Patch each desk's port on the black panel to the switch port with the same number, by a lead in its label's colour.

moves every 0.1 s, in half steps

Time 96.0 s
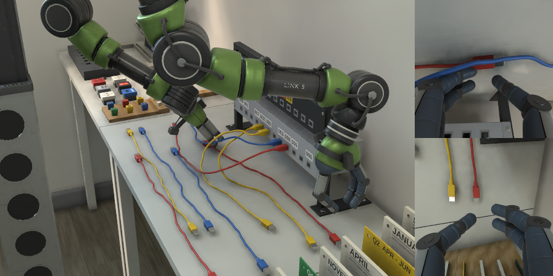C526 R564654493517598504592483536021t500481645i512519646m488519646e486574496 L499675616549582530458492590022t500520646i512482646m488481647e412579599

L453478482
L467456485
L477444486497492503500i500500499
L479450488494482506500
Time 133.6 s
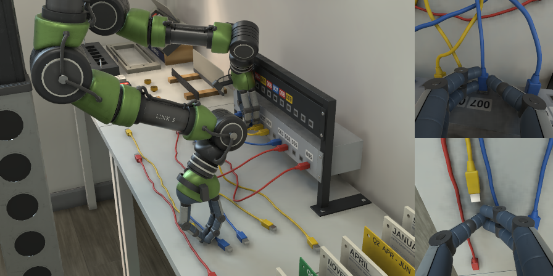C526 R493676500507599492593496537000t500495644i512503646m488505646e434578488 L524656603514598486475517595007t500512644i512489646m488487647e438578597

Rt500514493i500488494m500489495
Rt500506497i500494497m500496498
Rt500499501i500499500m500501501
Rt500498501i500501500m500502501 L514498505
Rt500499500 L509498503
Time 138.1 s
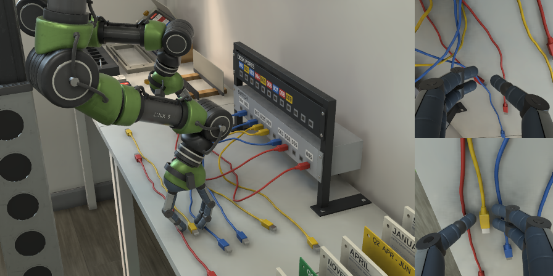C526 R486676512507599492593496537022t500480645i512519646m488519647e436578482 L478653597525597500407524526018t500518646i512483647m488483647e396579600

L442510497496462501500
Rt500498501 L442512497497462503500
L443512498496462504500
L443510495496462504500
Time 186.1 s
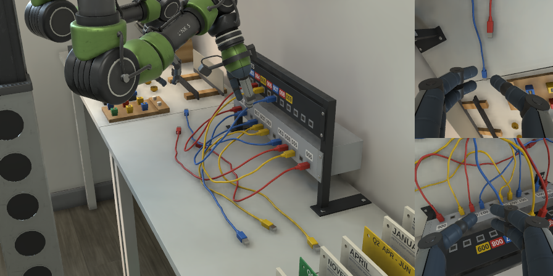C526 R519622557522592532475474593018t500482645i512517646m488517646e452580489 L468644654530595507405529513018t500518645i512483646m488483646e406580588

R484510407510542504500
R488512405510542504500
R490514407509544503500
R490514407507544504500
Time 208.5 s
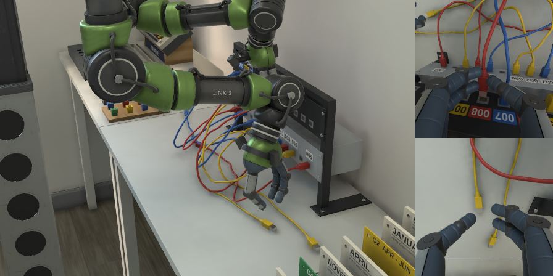C526 R528664512513599504578487561022t500480646i512519647m488519647e455581495 L533629570511598486471516594007t500512644i512489646m488487646e449574587

R490562513480502509500 L521500512
R490558510483502506500 L521500510500502500500
R493546507 L521498510
R494534503496502501500 L524498512
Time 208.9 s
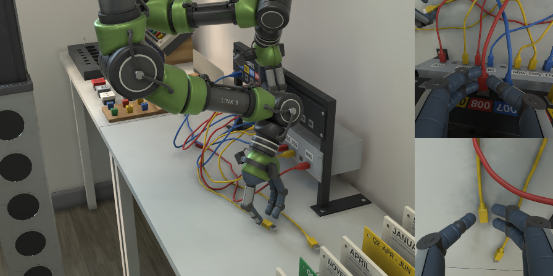C526 R527674513510599495579496561022t500480646i512519647m488519647e463580498 L536629571510598486472516594007t500511644i512489647m488487646e453573587

R499526501 L526500514
L524500512
R501508501
hold
hold
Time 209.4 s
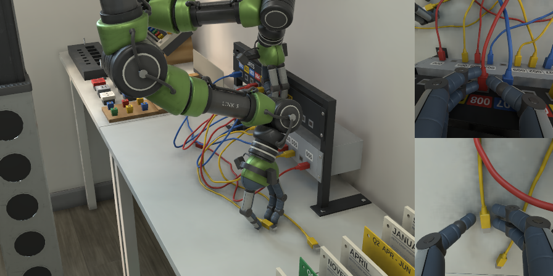C526 R527676513509599494579496561022t500480645i512519647m488519647e465580499 L538629571510599486472516595007t500511644i512488647m488486646e455571587

L509500505
L503500503
L496500501
L492500500
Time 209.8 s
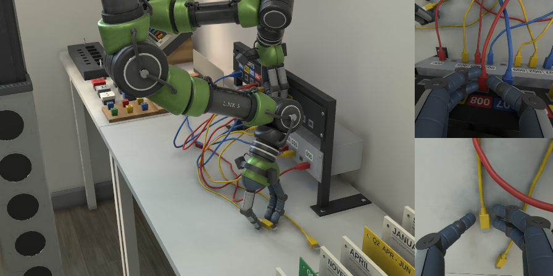C526 R527676513509599494579497561023t500479645i512519647m488519647e465580499 L538629571511598486472516595007t500511644i512489647m488486646e454572587

hold
hold
hold
R497502503t500504500i500495500m500495500 Lm500515494
Rt500505500 L496500501t500490496i500510496m500511496
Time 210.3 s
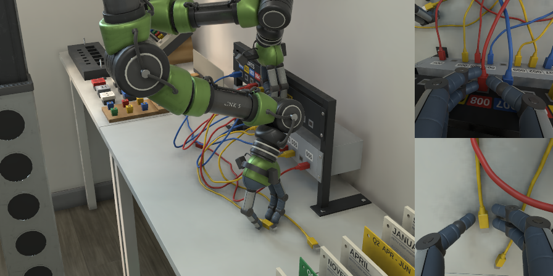C526 R527676514509599494579497561022t500480645i512519647m488519647e465580499 L537629571511598486472516594007t500511644i512489647m488486646e453572587

Ri500494500m500495500 Lt500499500i500501499m500503499
R497502500t500505500i500494500m500494500 L496496501499500499500t500506502i500495500m500498500
Rt500505500i500494500m500495500 L487480499498504493500t500507502i500494500m500497500
Rt500505500i500494500m500494500 L472464498495506485500t500508502m500497500
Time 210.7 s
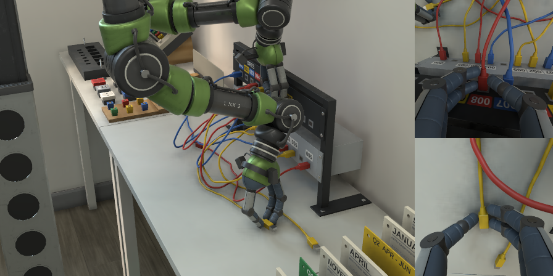C526 R527676514509599494579496561012t500484645i512513647m488514647e465580499 L537629571512598486472517594011t500513645i512486647m488485647e452573587

Rt500499500i500494500m500500499 L438460498494502475500m500498500
Rt500504498i500497498m500495498 L408468506491496469500t500502500i500499500
Rt500512495i500492496m500490496 L390480528491484475500t500499500
R496500499t500519491i500488494m500485494 L392490554491474483500
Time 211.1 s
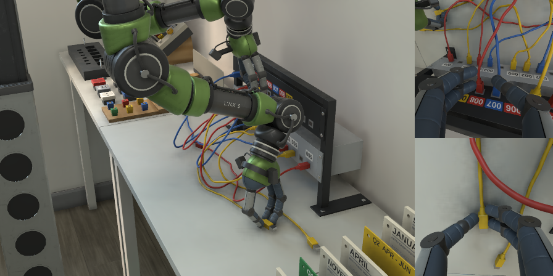C526 R527676514509599495579496561010t500485645i512510647m488512647e465580499 L526623571526595482475524594020t500519646i512483647m488483647e432579593

R492478500500498500500t500520491i500487494m500484493 L411500584494468492500
R482456502500494500500t500518491i500486494 L431506603497466497500
R449448507501484499500 L446508614499466501500
R417452511503472497500 L451508617500466503500
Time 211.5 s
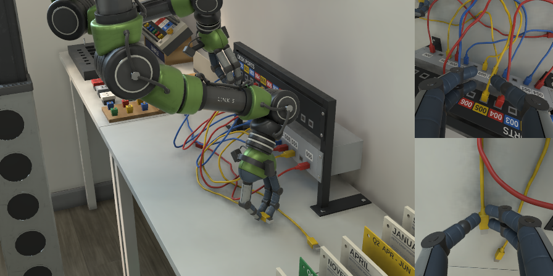C526 R524670514510599495577496564007t500487644i512510646m488512647e459581496 L510623589535593486457529585019t500518646i512483647m488483647e415581598

R387460513503464497500t500517492 L453510618500468503500
R377464515504460496500 L453510618501466501500
R377464515507460493500 L454510620501466504500
R386464515510458493500 L456508618501464504500
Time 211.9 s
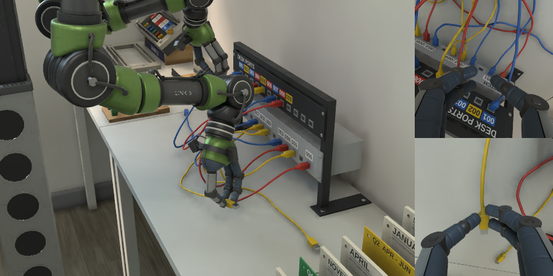C526 R503663517513599500560492580007t500487644i512510646m488512647e440579484 L502624611536593493439529574019t500518646i512483647m488483647e407580598

R400460517514460491500 L457510620500464506500
R413456519517460491500 L457510620502464507500
R430448521518462490500 L457510620500464508500
R444442524520462488500 L457510620499464507500
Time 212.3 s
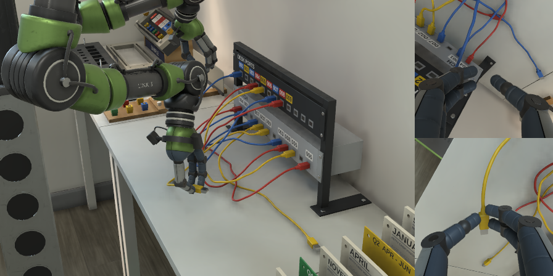C526 R488657520517598511540483590007t500487644i512510646m488512647e432573465 L495626630534594499425527561019t500518646i512483647m488483647e408580595

R461434529520462488500 L457514620497462509500
R474428533520462488500 L458520618496462507500
R491420538515460490500 L462534611496460507500
R506416542511458488500 L465550602493460507500
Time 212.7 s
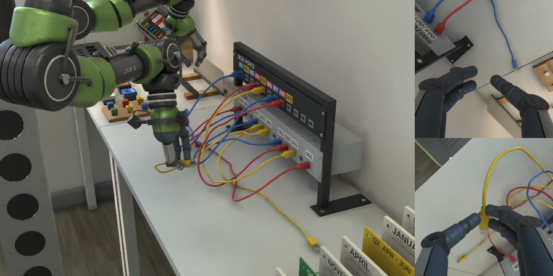C526 R482643527520594528513469594007t500487644i512510646m488512647e434568453 L486630654529596504411525538019t500518646i512483647m488483647e414581597

R522420546505458489500 L472566587492460509500
R536430549500458489500 L477578573490460510500
R552444553496458487500 L481590557490460510500
R567458554491460489500 L484598546489462509500
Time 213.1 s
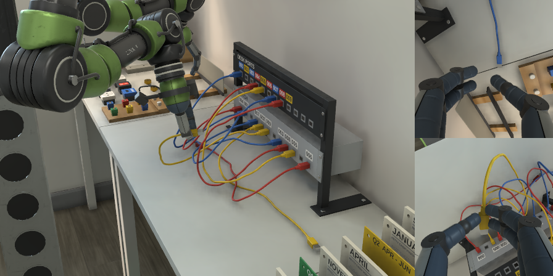C526 R487630536518592535485468594007t500487644i512510646m488512647e437570456 L481644668522597504403522513019t500518646i512483647m488483647e423580604

R585472556488460489500 L488592536490468507500
R597484558486462492500 L491578527494474506500
R604494559483466497500 L495548514497484503500
R607500556482472505500 L496522504
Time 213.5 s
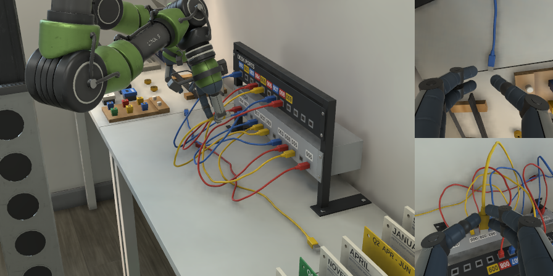C526 R504626546514594531462476589007t500487644i512510646m488512647e442577473 L480658673518598503402518495019t500518646i512483647m488483647e429579612

R604504550483482509500 L499504499500498500500
R597506543485488510500
R588508538487496510500
R581508534489500512500
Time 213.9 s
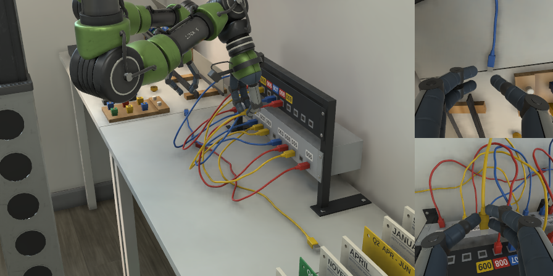C526 R522627555505597522455483588007t500487644i512510646m488512647e455581494 L480659673518598503402518494019t500518646i512483647m488483647e429579612

R570508528490506510500
R560508522492506509500
R538506512494506506500
R517502505
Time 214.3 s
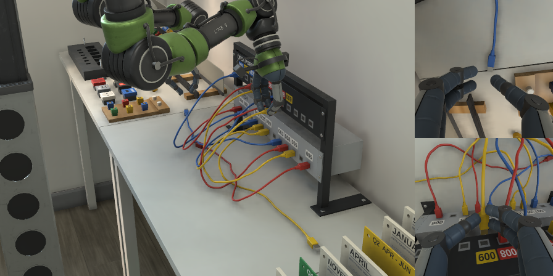C526 R533629560500599516459485590007t500487644i512510646m488512647e466580505 L480659673518598503402518494019t500518646i512483647m488483647e429579612

hold
hold
hold
hold
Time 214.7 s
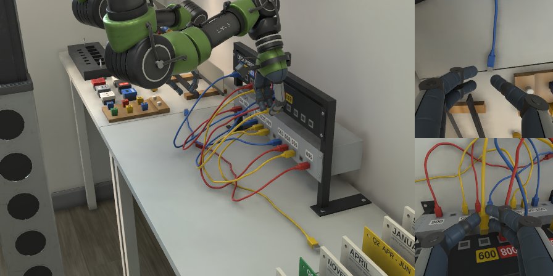C526 R534629560499599516460485590007t500487644i512510646m488512647e466580505 L479659673518598503402518495019t500518646i512483647m488483647e429579612

hold
R508500500501496499500 L500520494504500507500t500502500i500498500m500498500
R517500503501492499500 L500540489507498513500
R521500504 L500558483509498520500
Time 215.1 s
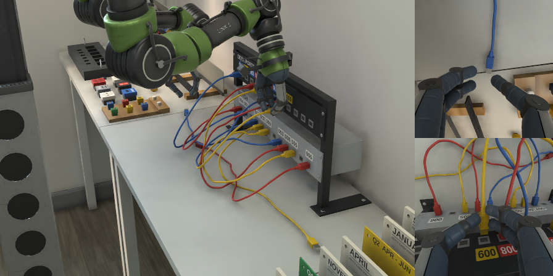C526 R535629560500599517458485589007t500487644i512510646m488512647e467579506 L479662673514599505401515494021t500519646i512481647m488481647e430579612

R521500504501496499500 L501562484510498521500
R520498505 L501556487507498515500
R519498507 L500546492506498508500
R517498505 L498534493
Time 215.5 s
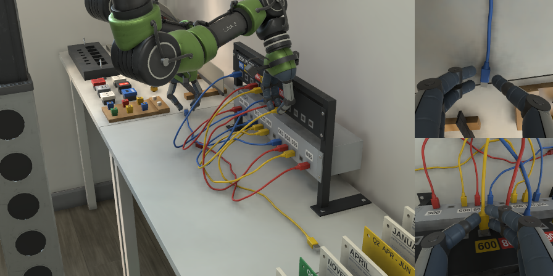C526 R539629562500599517456484588007t500487644i512510646m488512647e469579508 L480673671504599510400505494022t500520646i512481647m488481647e437577616

R519498507 L499526496501500501500
R521498507 L499514499
R526498508
R523498508
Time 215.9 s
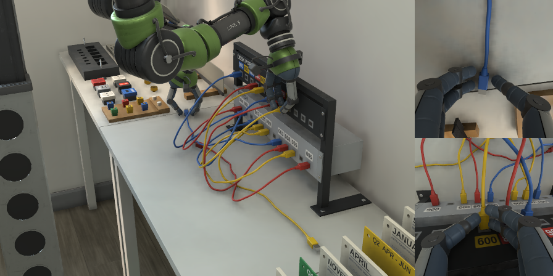C526 R541629562499599517456484588007t500487644i512510646m488512647e471578510 L479676670504599510400504494022t500520646i512481647m488481647e439576617

R517500505 Lt500501500
hold
hold
R511500503
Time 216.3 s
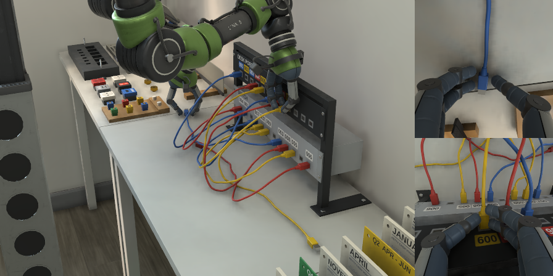C526 R541629562499599517456484588007t500488644i512510646m488512647e472578510 L479676670504599510400504494022t500519645i512481647m488481647e439576618

R504500501
R499500499 Lt500502500
R494500497
R494500497
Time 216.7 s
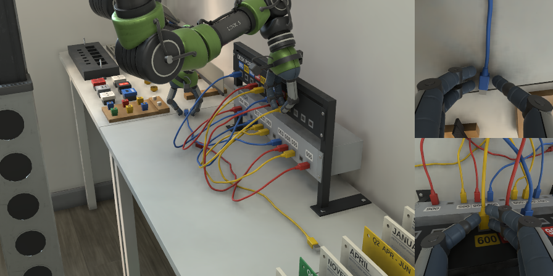C526 R541629562500598517456484588007t500487644i512510646m488512647e471578509 L480676670503599510400504493023t500521645i512481647m488481647e439576618

R494500497
hold
hold
R497500497t500515494i500488495m500486494 Lt500496500i500505500m500505500
R499500499t500507497i500496497m500493496 L499502496
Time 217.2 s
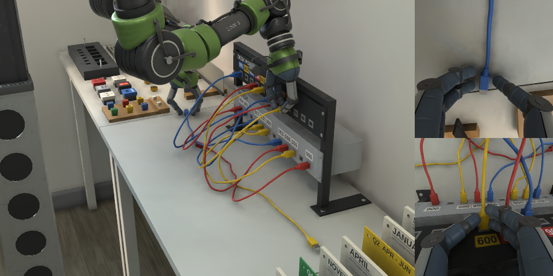C526 R541629562500598517456484588007t500487644i512510646m488512647e470579509 L480676670503599510400504493023t500521645i512481647m488481647e439576617

Rt500498501i500504500m500502499 Li500505500m500505500
R499496499t500495501i500507500m500504499 Lt500496500i500505500m500505500
R489478495504498496500t500494501i500507501m500504500 L499502499t500496501i500505500m500505500
R477460486505498491500t500495501m500504500 Li500505500m500505500
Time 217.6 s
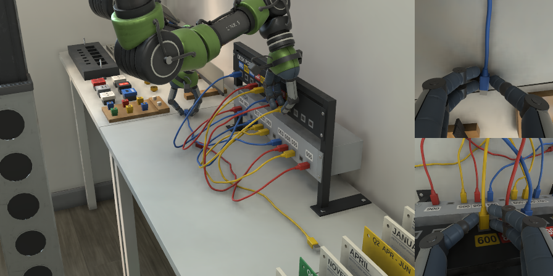C526 R541629562500598517456484588013t500484645i512514646m488515646e470579508 L480676670504599510400504494013t500517645i512486647m488486647e439576617

R456458465510508487500t500498500i500502500m500502500 Lt500501500i500505500m500501500
R441468446512522487500 L499502499i500503500
R438482432514534488500t500501500m500499500 Lt500492497i500505498m500507497
R449492426511538491500 L494500497t500484494i500509496m500512495
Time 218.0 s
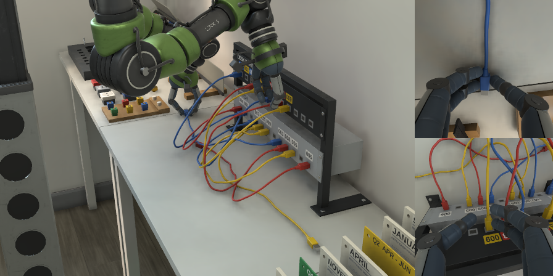C526 R532622554510596524464481591019t500481645i512517646m488518646e459581498 L480676670504599510400504494011t500516645i512490647m488488647e439576617

R469500423510542496500 L490482493t500479491i500513494m500516493
R493506421507542498500 L480462483500504500500i500514493
R513508418506544500500 L465452458500512500500
R525512416504542501500 L448456430499520499500
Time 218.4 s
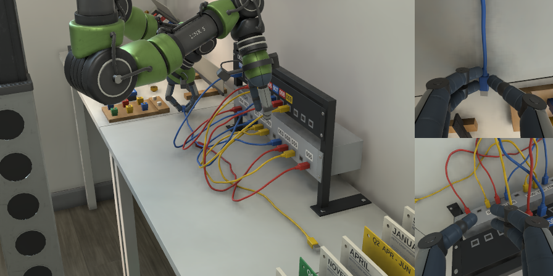C526 R529622542518595526485477596018t500482645i512517646m488517646e450580490 L478672669504599510400504495007t500513644i512490646m488488647e432578612

R531512416503544500500 L436464408500528497500
R534512416503544500500 L432470398500532497500
R532512417503544500500 L429474395500532497500
R534512419503542500500 L430474397497532497500
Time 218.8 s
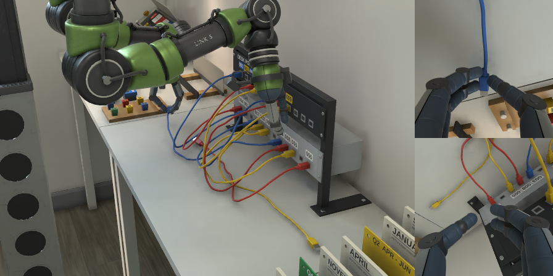C526 R536625525525594522515474595018t500482645i512517646m488517646e448580491 L465665650507599509401506514007t500513644i512490646m488488647e413581596

R534514422503542500500 L430476397497532497500
R533514423504544499500 L432474398497534497500
R530520429506544500500 L436470397497534497500
R527524434504542501500 L443462395497536497500
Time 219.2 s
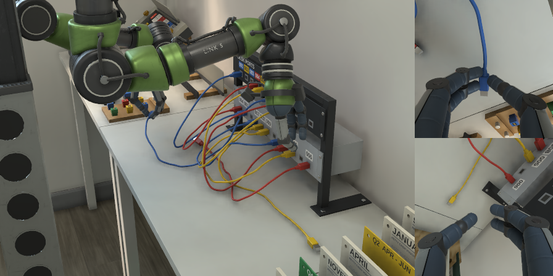C526 R542628511530594517540471587018t500482645i512517646m488517646e450580493 L454661631510599506406507534007t500513644i512490646m488488647e391577586

R523534442504542501500 L457450398497538494500
R520540450506540503500 L473440401498540493500
R518546459506540503500 L491430414497540489500
R516552466507540504500 L507426423495538485500
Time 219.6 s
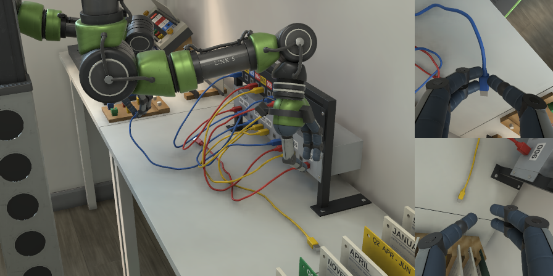C526 R547635502532594513561469573018t500482645i512517646m488517646e454581495 L448650613515599502418511556007t500513644i512490646m488488647e372570593

R512558473506540506500 L524422434495538482500
R511560477506540508500 L539418443495538482500
R510562479504538510500 L557420449497540483500
R508562480506538511500 L573424456498542487500
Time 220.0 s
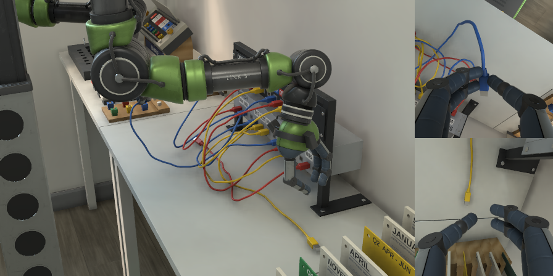C526 R549646497531595508578470555018t500482645i512517646m488517646e460581495 L455636603525597495435520573007t500513644i512490646m488488647e368567606

R510560481503536514500 L591436466501542493500
R511554483503534517500 L606450480503542497500
R508546486502528518500 L617470494506538500500
R505536489502522518500 L622486506506534503500
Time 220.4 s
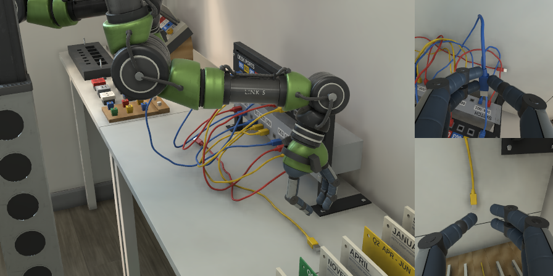C526 R551656494523597505591477536018t500482645i512517646m488517646e470580495 L473626598526596490457521588007t500513644i512490646m488488647e381574605

R501522493500514511500 L622496515504528507500
L618500519502524510500
L609502522500516511500
L599504524500510511500
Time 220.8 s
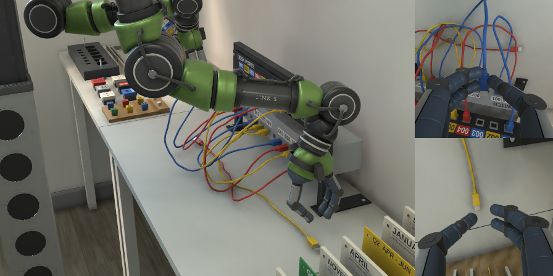C526 R551659493518598503594482530018t500482645i512517646m488517646e474579495 L495626601519597488470518594007t500513644i512490646m488488647e404580599

L590508525500504511500
L581510525500500508500
L571510524500498506500
L560508522500498506500
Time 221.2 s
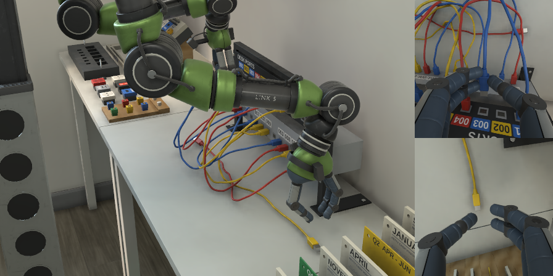C526 R551659493518598503594482530018t500482645i512517646m488517646e474579495 L509628605513598487470516594007t500513644i512490646m488488647e423580598

L538504515
hold
hold
hold
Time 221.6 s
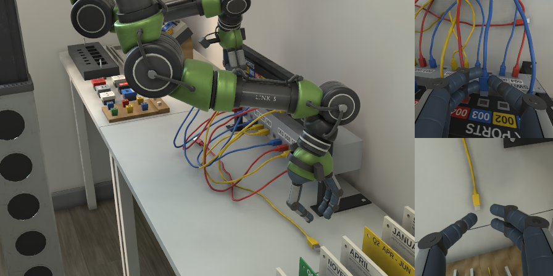C526 R551659493518598503594482530018t500482645i512517646m488517646e474579495 L515629608510599487469515594007t500513644i512490646m488488647e429580598

hold
L497500500
L497502500
L494502500
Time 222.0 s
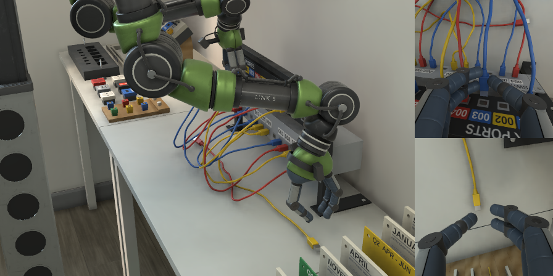C526 R551659493518598503594482530018t500482645i512517646m488517646e474579495 L515629608511599487469515594007t500513644i512490646m488488647e429580598

hold
hold
hold
hold
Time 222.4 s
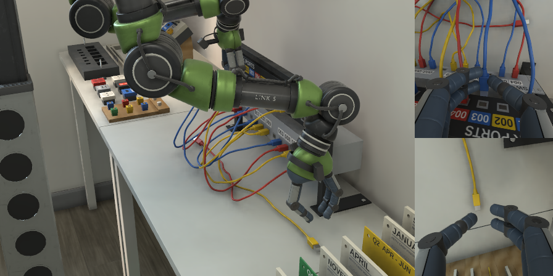C526 R551659493518598503594482530018t500482645i512517646m488517646e474579495 L515629608511599487469515594007t500513644i512490646m488488647e428580598

R496518504494500506500t500498500i500502500m500502500 L506498503503504500500
R496540510489500512500 L514496505506508500500
R495558514483502514500 L523496508
R495562514483502514500 L524498509503504500500
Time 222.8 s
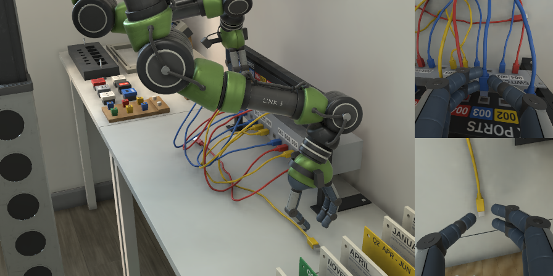C526 R550667494511599496595490531021t500480645i512519646m488518646e479578496 L518629609510599489473513595007t500513644i512490646m488488647e430580598

R495556511487502510500 L521498510
R496546507493500507500 L517498508
R494534503 L516498507
R496524501499500501500 L520498508
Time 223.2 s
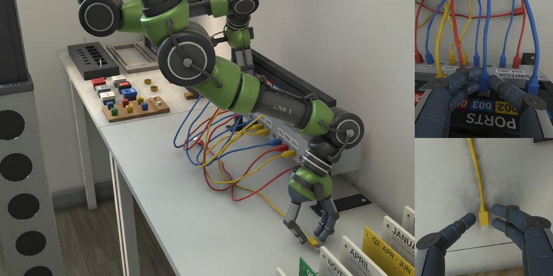C526 R550675495507599492595496531022t500480645i512519646m488519646e488575498 L521629610510599490473513596007t500513644i512490646m488488647e434579598

R497514500 L523498511
L526498511
L523498511
hold
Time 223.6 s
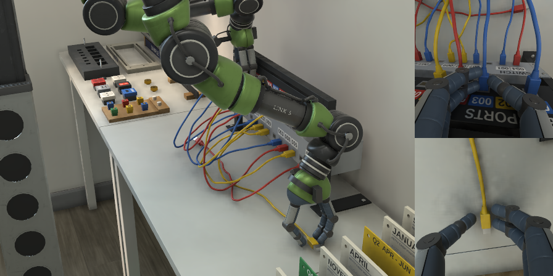C526 R549676495507599491595496531021t500481645i512519646m488519646e490574498 L523629611509599489473513596007t500513644i512490646m488488647e437578598

L516498507501500496500
L514498505
L510498504
Rt500499500 L504498501
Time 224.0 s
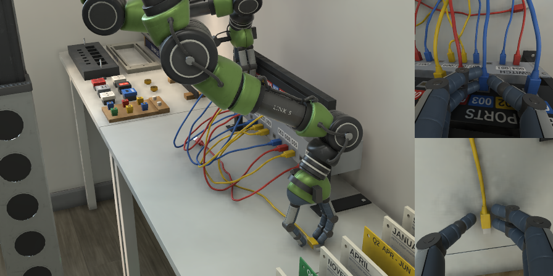C526 R549676495507599491595496530021t500480645i512519646m488519646e490574498 L522629611509599490474513596007t500513644i512490646m488488647e437578598

L497498500
L493498499
Rt500499501
L494498497
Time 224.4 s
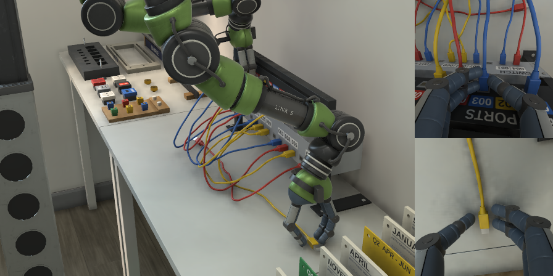C526 R550676495506599491595497530023t500479645i512519646m488519646e490575498 L522629611510599490474513596007t500513644i512490646m488488647e435579598

Rt500500501
hold
Rt500501500 L496498499
Rt500505500i500496500m500496500 Lt500483492
R499502499t500506500 Lt500488495i500509496m500511495
